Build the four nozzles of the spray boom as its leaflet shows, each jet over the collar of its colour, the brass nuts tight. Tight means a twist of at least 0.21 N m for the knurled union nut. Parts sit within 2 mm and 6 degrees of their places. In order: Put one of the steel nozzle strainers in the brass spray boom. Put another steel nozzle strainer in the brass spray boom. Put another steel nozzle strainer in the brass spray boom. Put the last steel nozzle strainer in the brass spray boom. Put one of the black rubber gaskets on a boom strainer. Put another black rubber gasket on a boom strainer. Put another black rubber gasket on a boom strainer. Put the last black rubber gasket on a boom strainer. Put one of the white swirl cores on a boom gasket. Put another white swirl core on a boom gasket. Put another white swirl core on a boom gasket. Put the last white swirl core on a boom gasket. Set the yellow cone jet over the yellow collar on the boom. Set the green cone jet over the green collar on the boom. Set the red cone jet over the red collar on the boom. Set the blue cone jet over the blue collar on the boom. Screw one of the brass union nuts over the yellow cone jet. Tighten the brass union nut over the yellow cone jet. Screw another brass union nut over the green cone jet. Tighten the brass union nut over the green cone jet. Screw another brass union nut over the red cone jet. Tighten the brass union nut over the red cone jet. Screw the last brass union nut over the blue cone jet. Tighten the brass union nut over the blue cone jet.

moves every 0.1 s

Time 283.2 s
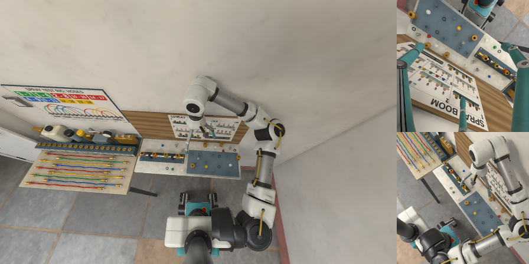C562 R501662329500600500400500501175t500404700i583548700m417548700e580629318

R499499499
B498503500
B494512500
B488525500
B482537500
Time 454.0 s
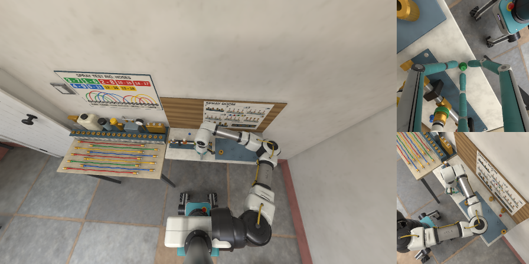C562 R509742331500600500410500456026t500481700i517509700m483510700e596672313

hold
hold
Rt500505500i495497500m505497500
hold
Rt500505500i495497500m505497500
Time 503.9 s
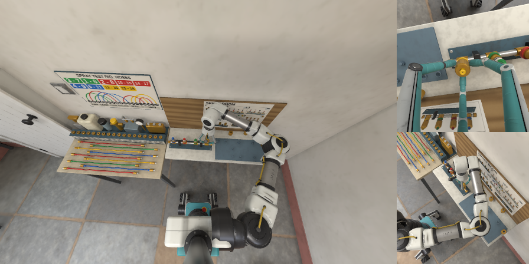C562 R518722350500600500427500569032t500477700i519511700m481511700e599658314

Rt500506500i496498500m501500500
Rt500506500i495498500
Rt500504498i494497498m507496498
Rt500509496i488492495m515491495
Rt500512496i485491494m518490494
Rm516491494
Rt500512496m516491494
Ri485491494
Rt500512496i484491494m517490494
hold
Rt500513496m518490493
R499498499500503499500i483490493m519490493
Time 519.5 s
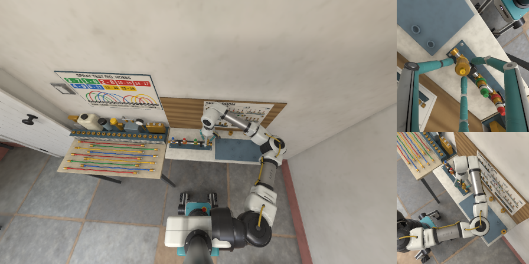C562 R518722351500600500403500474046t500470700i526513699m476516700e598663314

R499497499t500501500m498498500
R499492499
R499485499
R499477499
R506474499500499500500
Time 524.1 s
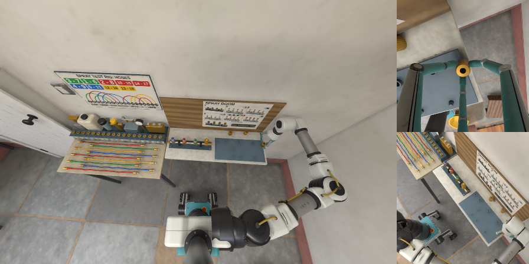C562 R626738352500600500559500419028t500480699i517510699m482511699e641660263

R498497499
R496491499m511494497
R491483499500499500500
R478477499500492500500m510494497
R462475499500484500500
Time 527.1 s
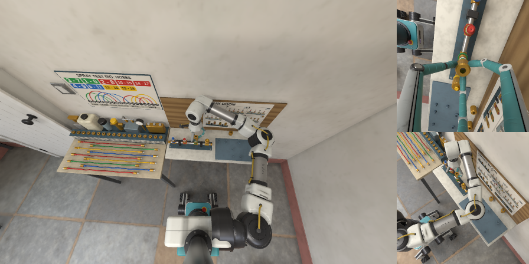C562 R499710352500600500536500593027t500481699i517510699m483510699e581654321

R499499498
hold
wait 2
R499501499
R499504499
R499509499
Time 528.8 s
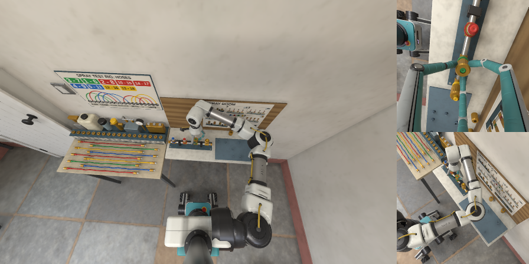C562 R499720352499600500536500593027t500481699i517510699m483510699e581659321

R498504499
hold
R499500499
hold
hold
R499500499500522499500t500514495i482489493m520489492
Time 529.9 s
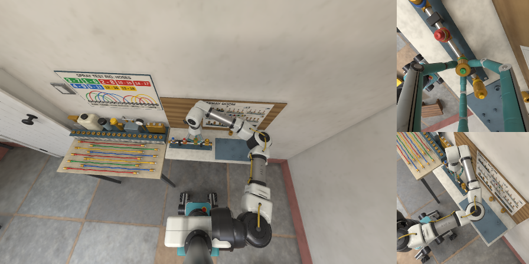C562 R498721352500600500596500529026t500481699i518509699m484511699e581660321

R499499499500571500500
R499499499500572500500i478490492
R499499499500572500500
R499499499500572500500
R499499499500571500500
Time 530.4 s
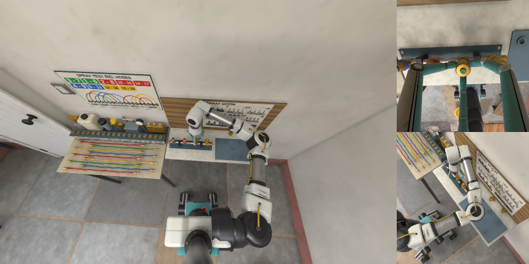C562 R498721352500600500574500433026t500481699i517509699m484511699e581662321

R499499499500571500500
R499499499500572500500
R499499498500572500500
R499499498500572500500
R499499498500571500500i478490492m519485492
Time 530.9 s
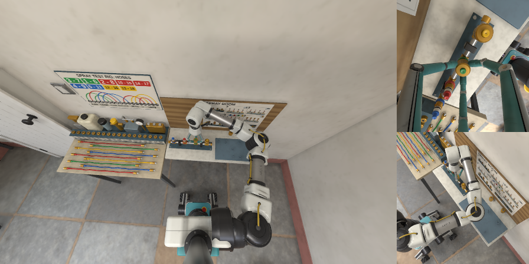C562 R498721352500600500480500402026t500481699i517509699m483510699e580664321

R499499499500571500500
R499499499500571500500e500500500
R499499499500572500500e502490501
R499499499500572500500
R499499499500572500500m521487492
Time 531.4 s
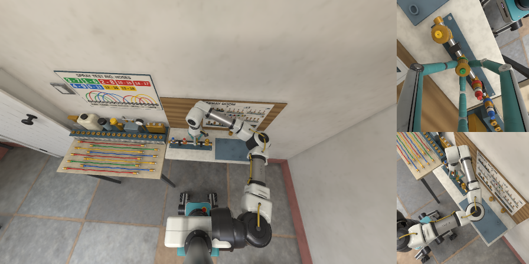C562 R498721352500600500406500466026t500481699i517510699m483509699e581662321

R499498499499568500500
R499498499499549500500
hold
hold
hold
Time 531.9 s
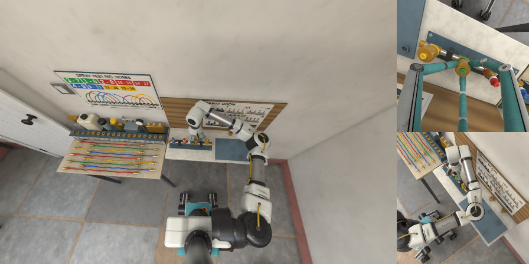C562 R498721351500600499402500519026t500481699i517510699m483510699e580663321

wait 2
R499499499t500508498i489495497m511493497
Rt500501500i500500501m500500501
Rt500499500i501500500m499500500
Rt500498500i501501500m499501500
Ri501501499m499501499
Rt500498499i502501499m498501499
Rt500498500i502501500
Rt500498500i502501500m498501500
R499499499501497500500t500498501i502501501
R499500499501490500500
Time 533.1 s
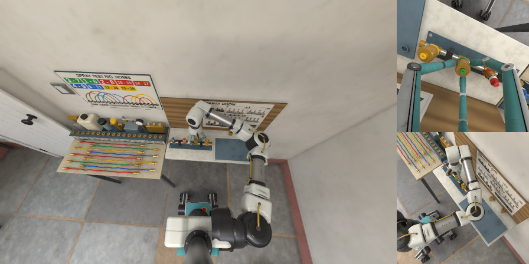C562 R498721352500600500402500518036t500476699i521512699m479512699e580663321

R499500499500476500500i501501500m499501500
R499500499500457500500
R499499499500442500500
R499499499500434500500
R499498499500431500500
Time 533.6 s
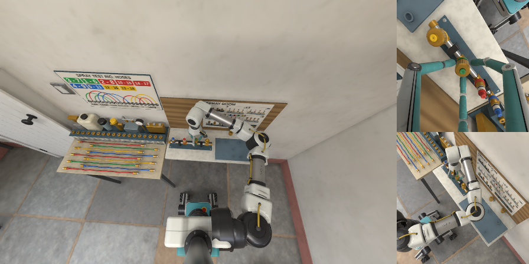C562 R498721352500600500409500459038t500475700i522513699m478513699e581662321

R499499499501430500500
R499499499501430500500
R500499499501430500500
R499499499500430500500
R499499499500430500500
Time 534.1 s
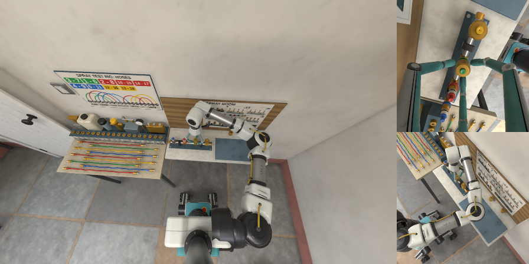C562 R498721352500600500486500401038t500475700i522513699m478513699e581661321

R499499499500430500500
R499499499501430500500
R499499499501430500500
R499499499501430500500
R499498499500430500500
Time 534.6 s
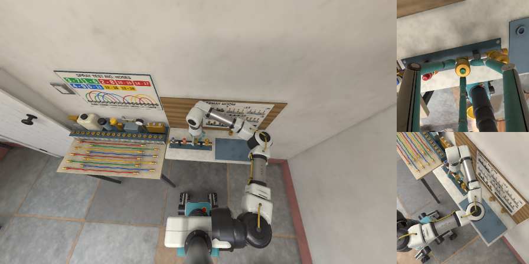C562 R498721352500600500576500436038t500475700i522513699m478513699e581659321

R499498499500430500500
R499499499500430500500
R499499499500430500500
R499499499500430500500
R499499499500430500500
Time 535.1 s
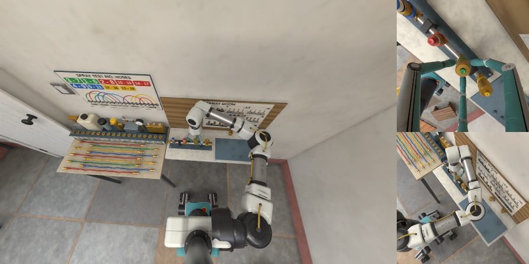C562 R498721352500600500595500531038t500475700i522513699m478513699e581658321

R499499499500430500500
R499499499501430500500
R499499499501430500500
R499499499500430500500
R499499499500430500500
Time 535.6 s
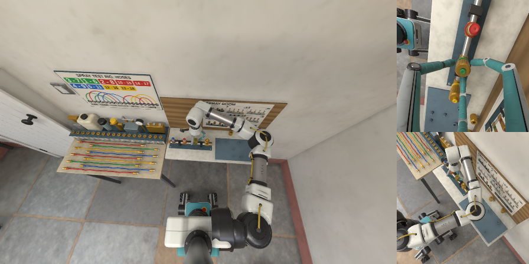C562 R498721352500600500534500594038t500475700i522513699m478513699e581657321

R499499499500430500500
R499499499500430500500
R499499499500430500500
R499499499500442500500
R499499499500464500500
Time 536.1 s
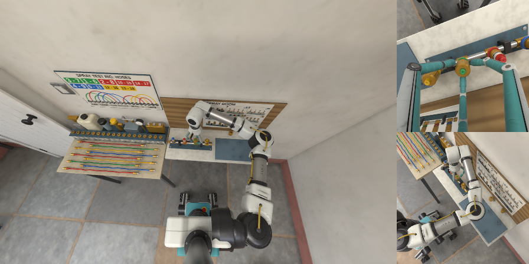C562 R498721352500600500439500579038t500475700i522513699m478513699e581657321

hold
hold
Rt500505500i496498500m503498500
hold
Rt500505500i496498500m503498500
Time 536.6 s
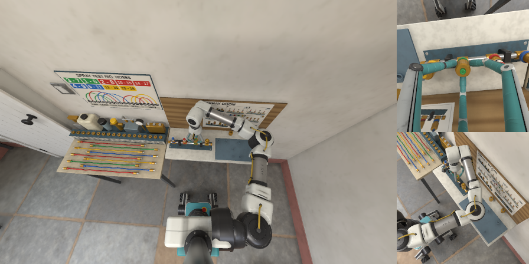C562 R498721352500600499423500564032t500479700i519511699m480512699e581657321

Rt500505500i496498500m503498500
Rt500501500i496497500m503498500
Rt500502499i499499500m501499500
Rt500508497i491495497m508495497
Rt500515495i484490493m516491494
Rt500518494i479488491m520488492
Ri480488492
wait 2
R499498500501522500500
R499498500500545500500
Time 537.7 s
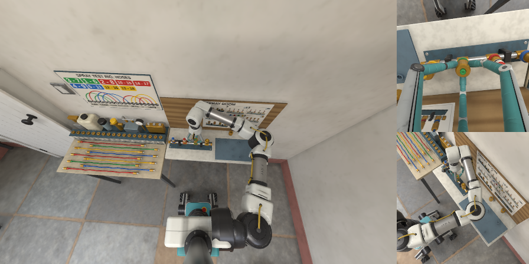C562 R498721351500600499426500568026t500481699i517510699m483510699e581657321

R499498499500563500500
R499498499500569500500
R499498499500571499500
R499498499500572500500
R499498499500572500500e502499499
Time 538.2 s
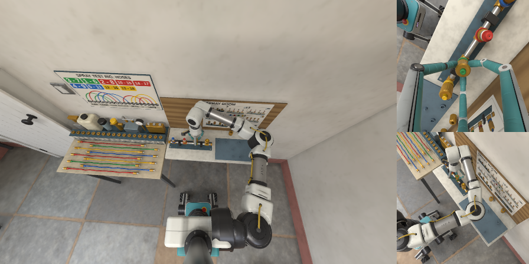C562 R498721351500600500513500599026t500481699i517509699m483510699e581658321

R500498499500572500500
R500498499500572500500
R499498499500572500500
R500498499500571500500
R499498499500571500500i479490492m518487493
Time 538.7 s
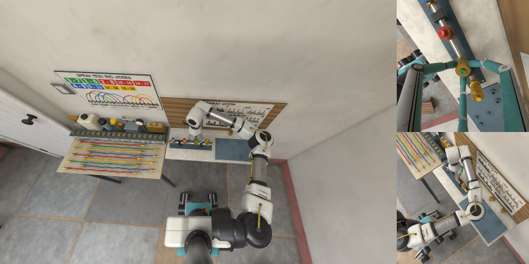C562 R498722352499600500592500539026t500481699i517509699m483510699e582658321

R499498499500571500500
R499498499500572500500
R500498498500572500500
R499498498500572500500
R499498498500572500500
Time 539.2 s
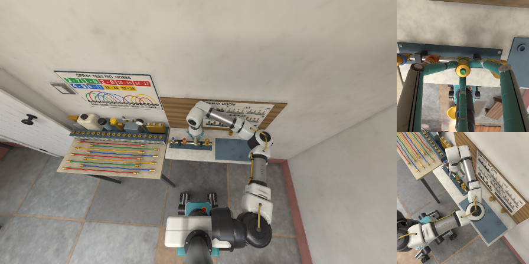C562 R499722352499600500587501450026t500481699i516510699m482510699e582659321

R499498498499571500500
R499498498499571500500
R499498498500571500500
R499498498500572499500
R499498498500572500500
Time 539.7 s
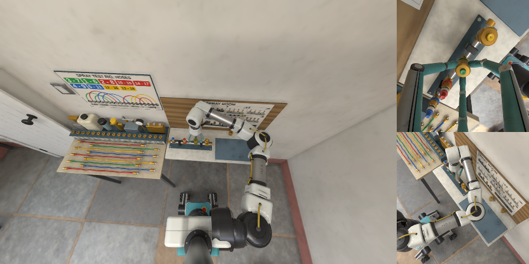C562 R499722352500600500491500400026t500481699i516510699m482510699e581660321

R499498499500572500500
R499498499500572500500
R498498499500572500500t500516495i480488492m519488492
R498498499500571500500
R498497499500571500500
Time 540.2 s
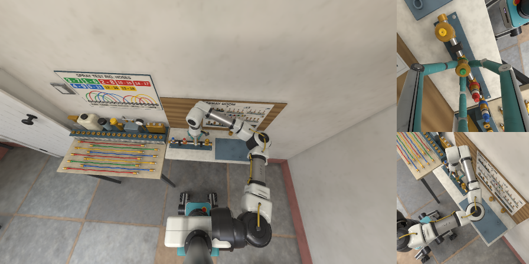C562 R499722352500600500415500448026t500481699i517510699m482510699e581662321

R499497499500568500500
R499497499500549500500
R499498499500527500500
hold
hold
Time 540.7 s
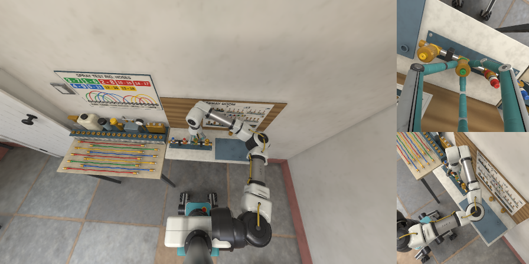C562 R498722352500600500402500518026t500481699i517510699m483510699e580664321

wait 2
Rt500508498i490494497m510494497
Rt500501500i500500501m500500501
Rt500499500i501500500m499500500
R499498499t500499499i501501499m499501499
Rt500498499i501501499m499501499
Rt500498500i502501500m498501500
Rt500497500i502501500m498501500
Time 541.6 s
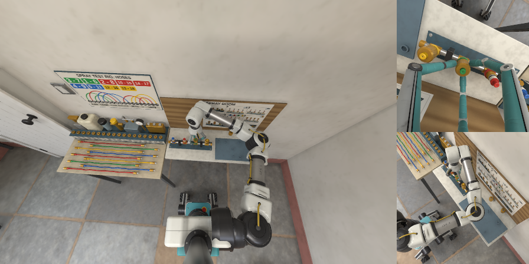C562 R498721352500600500402500519033t500477699i520511699m480512699e580664321

Ri502501500
R499499499500496500500t500498500i502501500m499501500
R499500499500490500500t500499501m499501501
R499500499500476500500
R499500499500457500500
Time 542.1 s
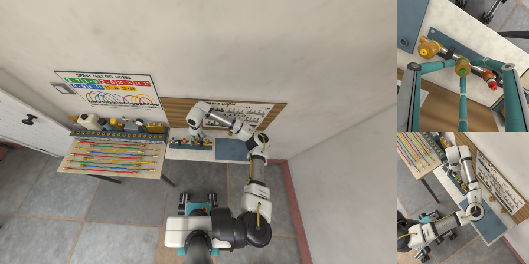C562 R498722352500600500400500502038t500474700i522512699m478513699e580663321

R499499499500442500500
R499499499500434500500
R499499499500431500500
R499499499501430500500
R499499499501430500500
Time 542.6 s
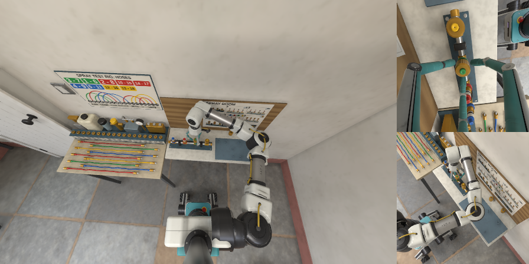C562 R498722352500600500432500426038t500474700i522512699m478513700e581662321

R499499499501430500500
R499499499500430500500
R499499499500430500500
R499499499500430500500
R499499499500430500500
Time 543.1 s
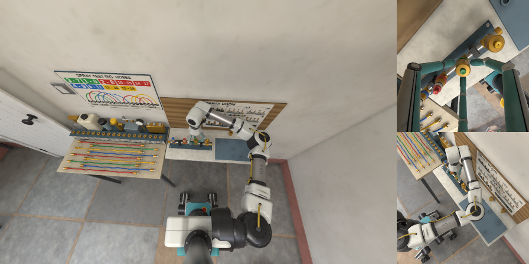C562 R498722352500600500536500407038t500475700i522512699m478513700e581660321

R499499499500430500500
R499499499501430500500
R499499499501430500500
R500498499501430500500
R500498499500430500500
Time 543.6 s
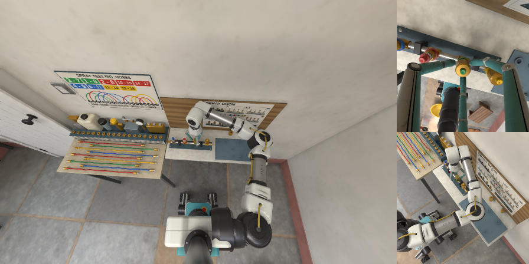C562 R498722352500600500598500481038t500474700i522512699m478513700e581659321

R499499499500430500500
R499499499500430500500
R499499499500430500500
R499499499500430500500
R499499499500430500500
